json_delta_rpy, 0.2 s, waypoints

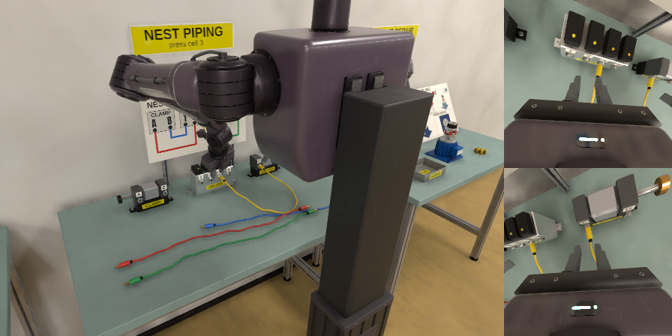R 528 -209 110, 44 17 -88, -13 -96 -25, 26. L 532 21 113, 46 -17 -87, 11 -96 24, 27. Base. Camera -472 514 702, 75 -48 -46, -54 -84 1

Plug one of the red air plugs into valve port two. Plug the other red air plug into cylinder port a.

{"right": {"position": {"x": -25.0, "y": 4.5, "z": -0.9}, "rotation": {"roll": -1.4, "pitch": 1.5, "yaw": -9.1}, "grip": 0.26}, "left": {"position": {"x": -19.9, "y": 42.1, "z": -3.0}, "rotation": {"roll": 1.1, "pitch": 1.5, "yaw": 9.1}}, "base": {"forward": -0.2, "left": 0.1, "turn_left": 0.0}}
